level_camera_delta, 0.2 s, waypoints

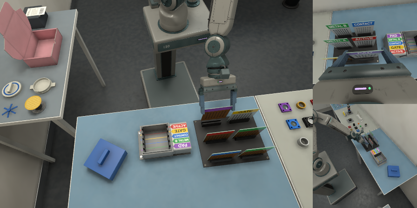R 192 632 319, 7 73 -68, -99 -1 -11, 101. Camera 777, -5 88 48, 100 5 0

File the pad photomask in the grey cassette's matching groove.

R420450460500499499487
